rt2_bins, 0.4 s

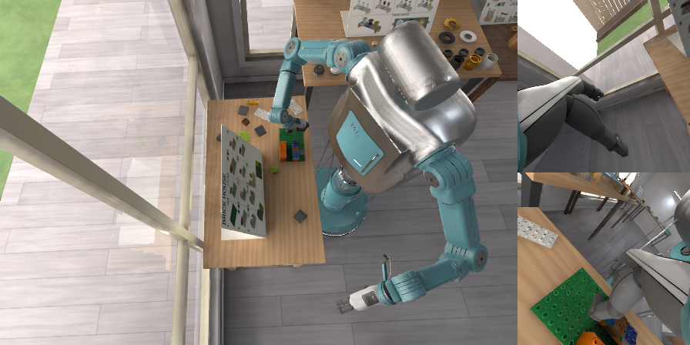R 173 -298 66, 0 0 -100, -96 28 0, 23, tips 17 21 107, 17 73 108, 7 44 69. L 400 439 282, 0 0 -100, -100 0 0, 96, tips 15 12 123, 21 -106 124, 4 -106 125. Base. Camera 648 279 1332, -15 -34 -93, -89 45 -2

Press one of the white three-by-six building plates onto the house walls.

0 85 56 121 128 127 176 185 128 128 128 128 128 128 128 128 130 128 128 128 128 128 128 0 128 128 128 128 128 128 128 128 128 128 128 128
